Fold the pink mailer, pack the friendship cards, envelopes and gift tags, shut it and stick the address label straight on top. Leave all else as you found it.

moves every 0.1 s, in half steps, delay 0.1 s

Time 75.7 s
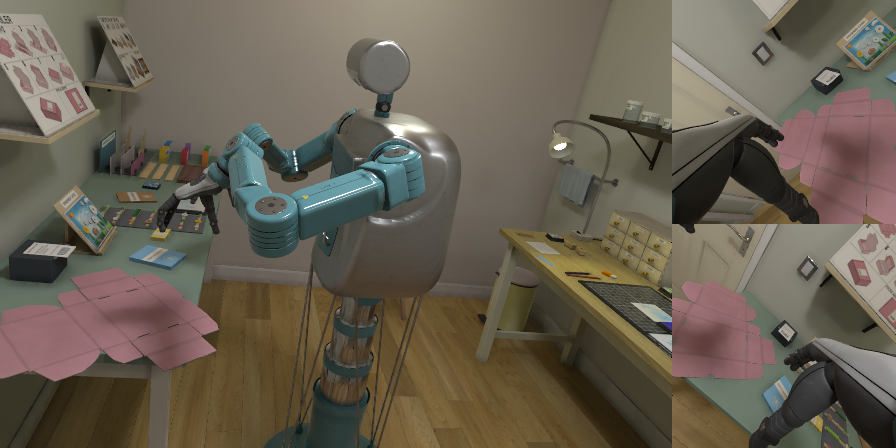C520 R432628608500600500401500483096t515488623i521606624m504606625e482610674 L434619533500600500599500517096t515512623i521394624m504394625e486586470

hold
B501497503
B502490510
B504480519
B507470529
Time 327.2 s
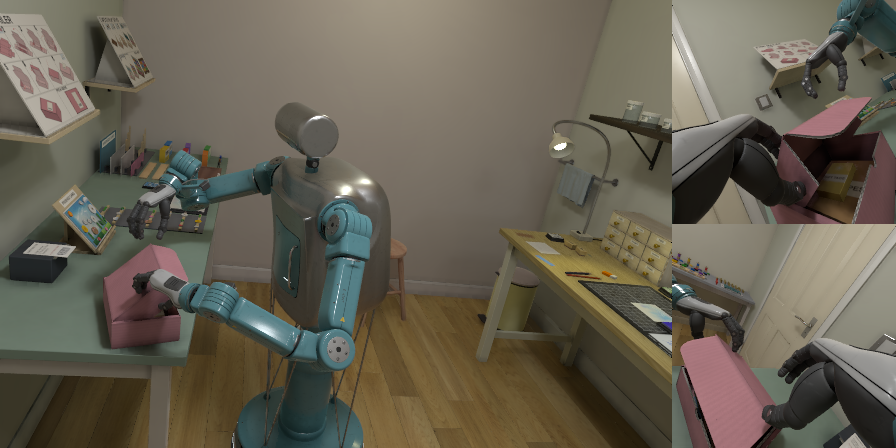C520 R402641564503595469442477422046t515517624i521577625m504577625e404642658 L417663524449573545578561489046t515484624i521422625m504423625e525671506

R547514424532516495500e511428392
R547514424530518496500e520418397 Lt500499500
R547516427530518496500e534426399
R540522438524514498500e538442416
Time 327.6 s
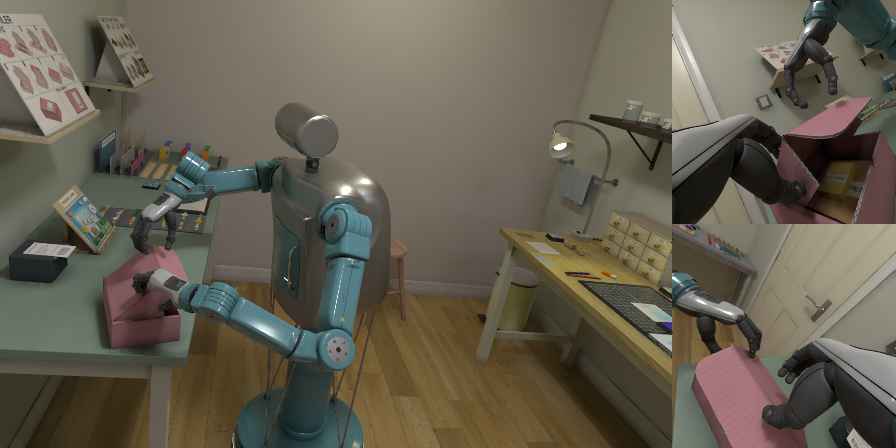C520 R411644549505600492432497427046t515517624i521577625m504577625e406628634 L417663524449573545578561489046t515484625i521423626m504423625e525671505

R526532462511508504500e523474456
R513534484e508500488 L498498497497504500500i500502499
R505522496497500502500 L493488485485512497500
L488480476475518494500
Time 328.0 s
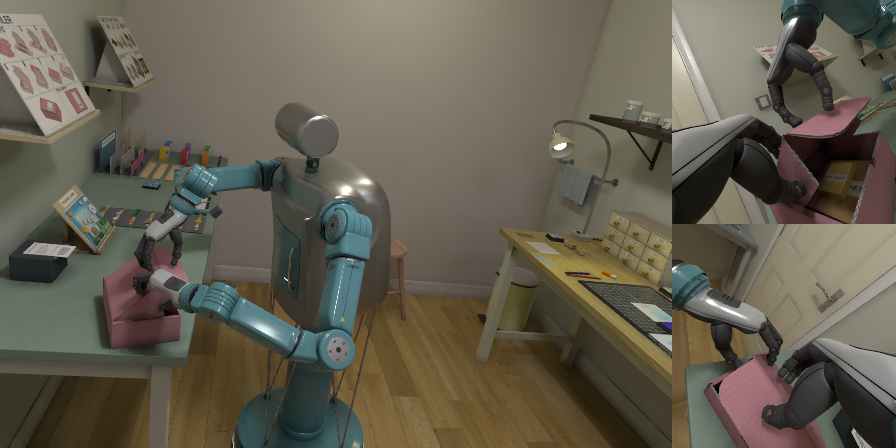C520 R417650540503600503426504432046t515517624i521577625m504577625e411621623 L417663524449573546578561488046t515484625i521423625m504423625e524671505

L486480473471522492500i500501500
R500500500 L480484478473522491500i500499501
L469492484470520491500
L458500492470518491500
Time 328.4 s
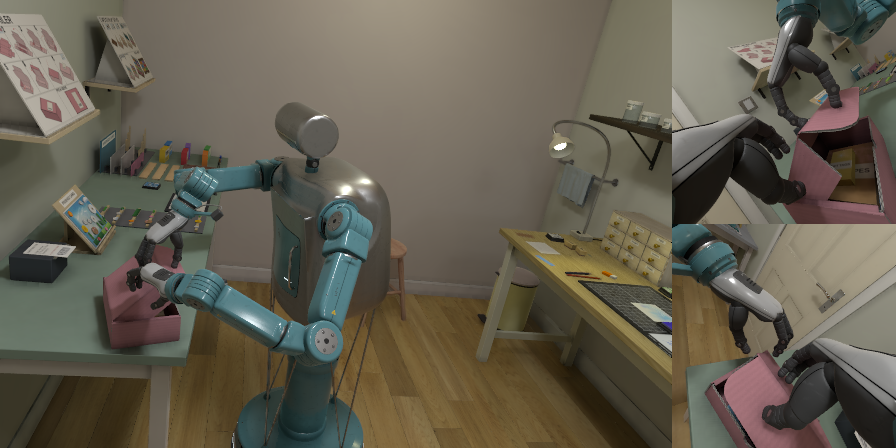C520 R417651540503600502427504432046t515516624i521577625m504577625e411622623 L414659518459583537577553466045t515483625i521424625m504423625e515663499

L450506499470518491500
L448508503470518491500
L448508503470518491500
L448508503470518491500
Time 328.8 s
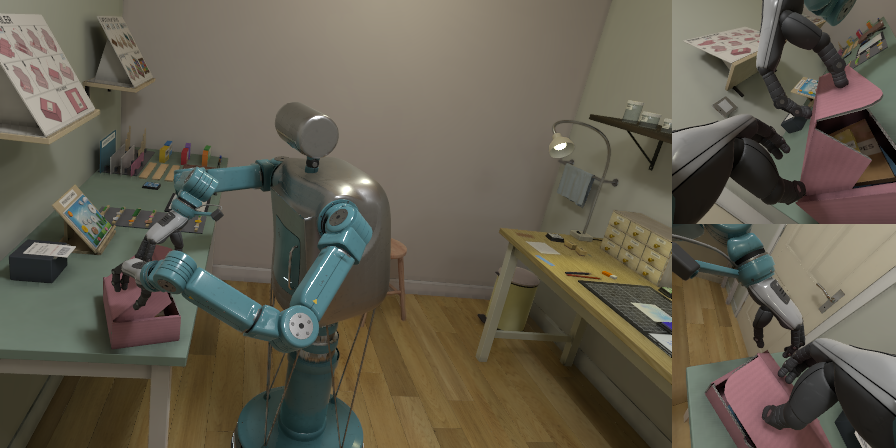C520 R417651540503600502427503432046t515516624i521577625m504577625e411622623 L405661517469592522574538445045t515483625i521423626m504423625e500655498

L447508501468516489500
L448510503468516489500
L450512504470518491500
Rt501500501 L455524508471520492500
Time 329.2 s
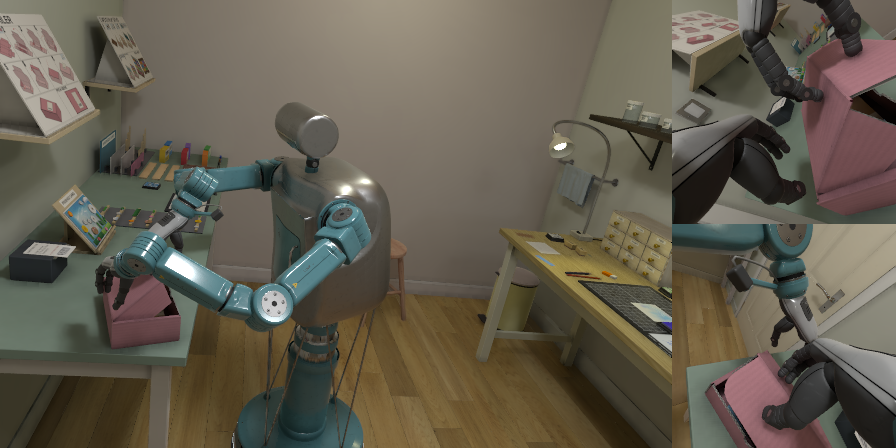C520 R417650540503600502427504432046t515516624i521577625m504577625e411622623 L394663517478597504568519429045t515483625i521423626m504423625e485645501

L467544519478524495500
L482560529483524495500
L499560531490518497500
L507544525497510500500
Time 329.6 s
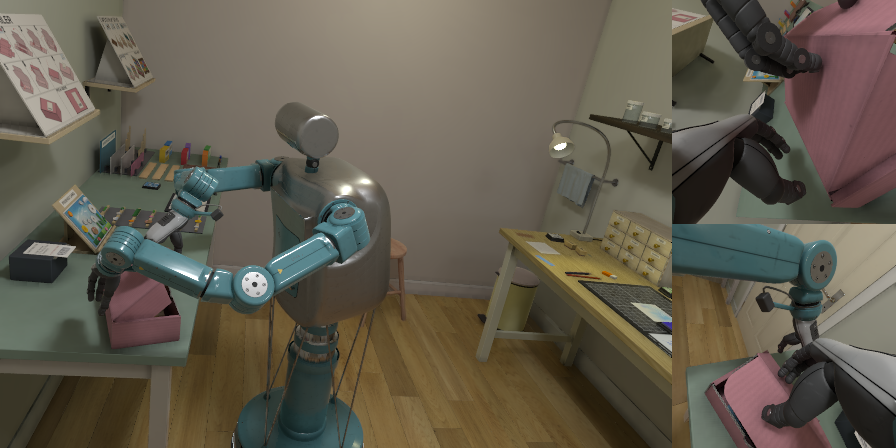C520 R417650540503600502427504432046t515516625i521577625m504577625e411622623 L387671520482598491555503417045t515483625i521423626m504423625e475641508

L507522512500504500500
Rt500500499
L500500500
hold
hold
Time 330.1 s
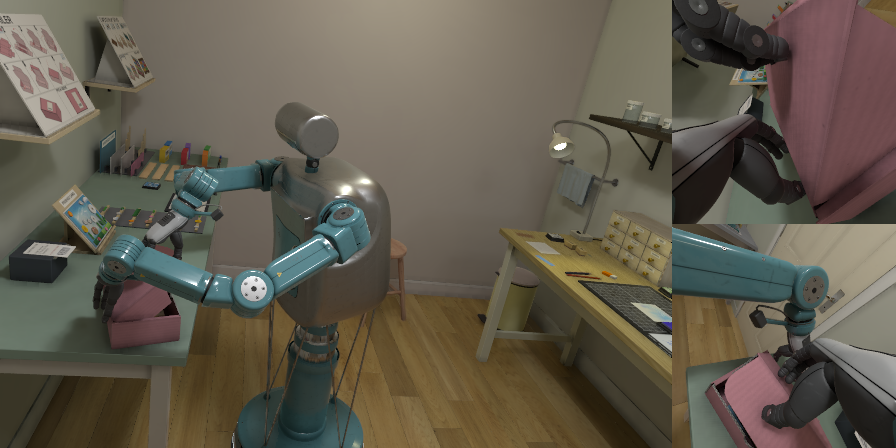C520 R417650540503600502427504432046t515516624i521577625m504577625e411622623 L388677524482598490551501414045t515483625i521423626m504423625e476644509

hold
L498500501
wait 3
R504508502493500513500
R507516505487500526500
R509522505484500531500
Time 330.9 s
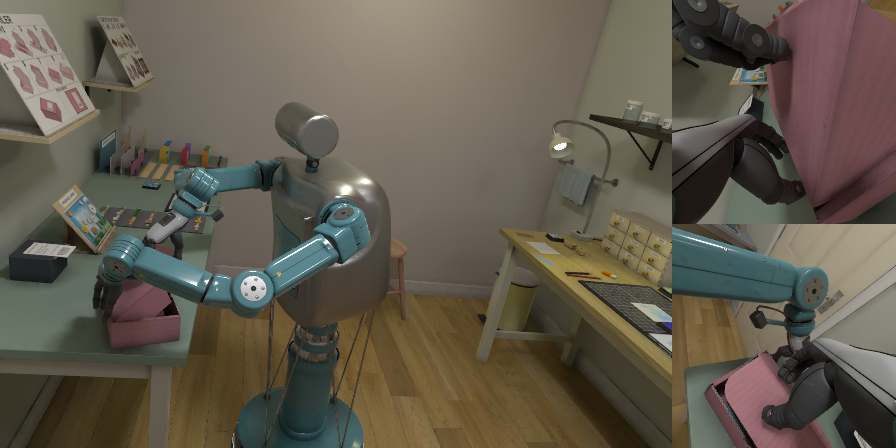C520 R417651540500600500427500432046t515516624i521577625m504577625e411622623 L388677524482598490552501414045t515483625i521423626m504423625e475644509

R507524505482500532500t499501501
R504528502482500532500
R500530500484500528500
R492534496489500522500e499514506
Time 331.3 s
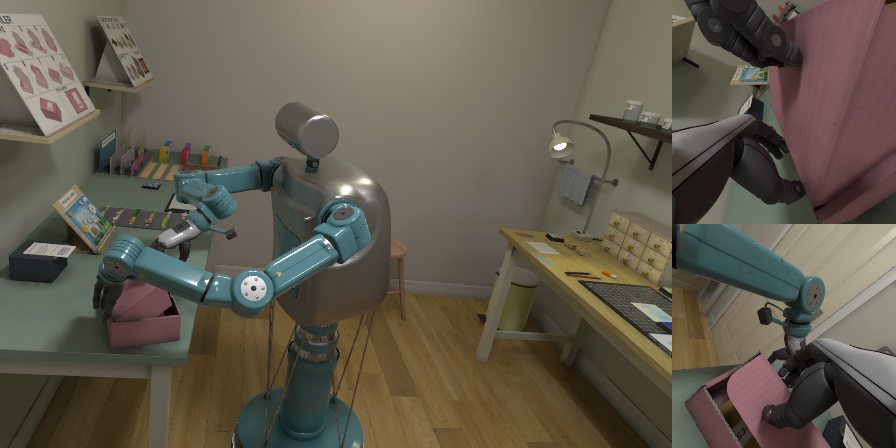C520 R418655540477596488430475434046t515517625i521577625m504577625e410626626 L388677524482598490552501414045t515483625i521423626m504423625e476644509

R487540493491500515500e499514506
R493542498489500519500
R505544506486500527500
R515542509484500531500t500502499
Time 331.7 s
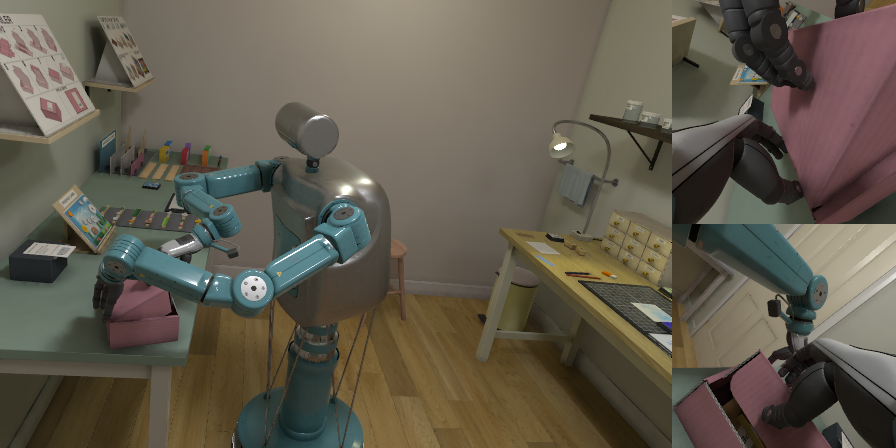C520 R417662540463591481434460436047t515516625i521577625m504577625e410629626 L388677524482598490552501414045t515483625i521423626m504423625e475644509

R515538509484500528500
R509524505496500508500
R501510502510500484500 Li501500499
R497502500516500472500e494490505
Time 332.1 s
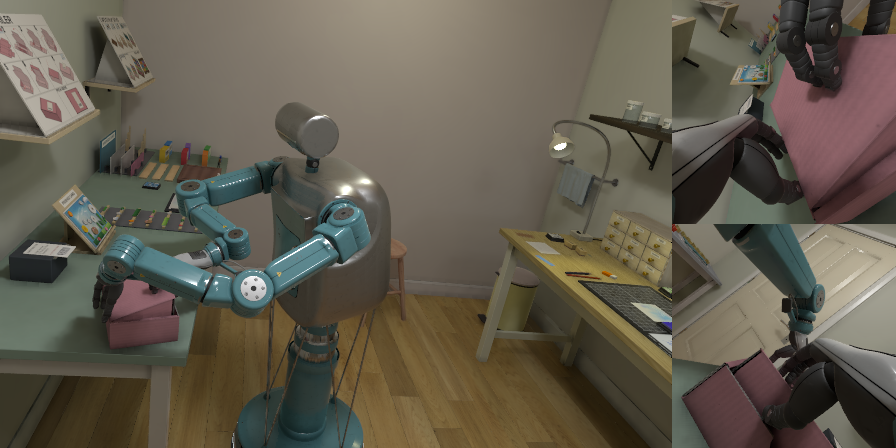C520 R419669541450582474442445440046t515516624i521577625m504577625e412635626 L388677524482598490552501414045t515483625i521423626m504423625e475644509

R497504500518500468500
R498506501518502468500
R501506502516500469500i500498500
R501504502512500480500t500499500
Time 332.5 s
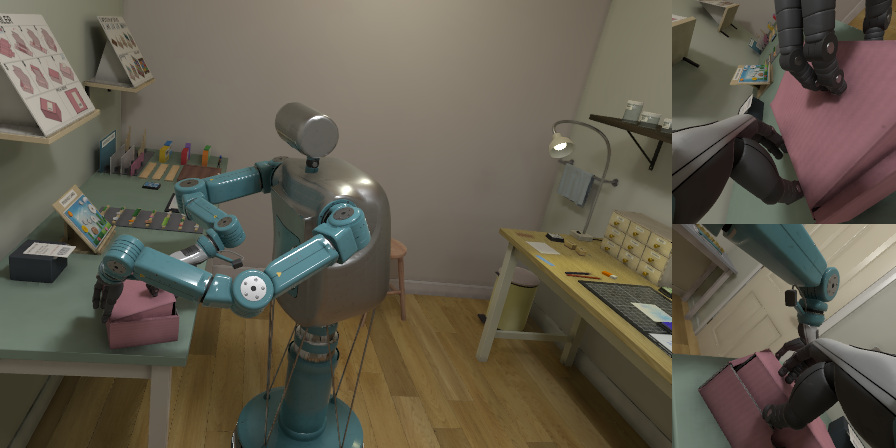C520 R420669541468593483432465435046t515517624i521578625m504577625e411633627 L388677524482598490552501414045t515483625i521423625m504423625e475644509

Li500499501
Ri500497500
Ri500496500m500499500
R500504500502500496500
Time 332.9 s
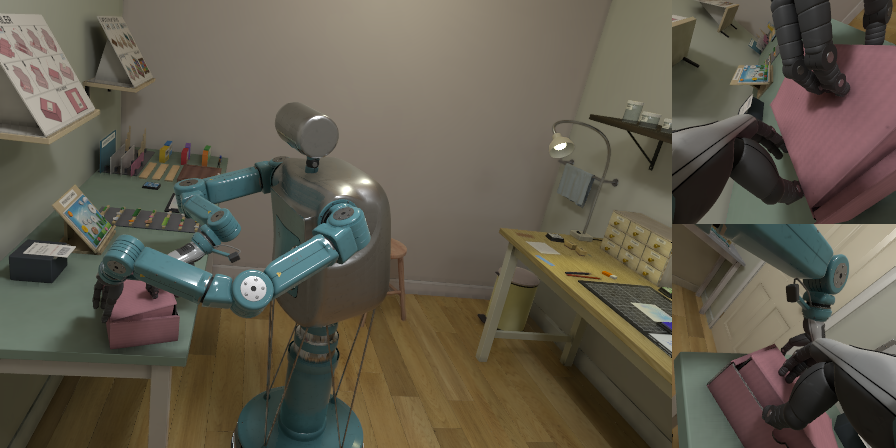C520 R420669542476596488430474434047t515516624i521579626m504578625e411633627 L388677524482598490552501414046t515483625i521422626m504423625e475644509

R498512501507502487500i500495499
R498522501513502477500
R498526501513502477500i500495499
R498526501509502483500 Li500501500
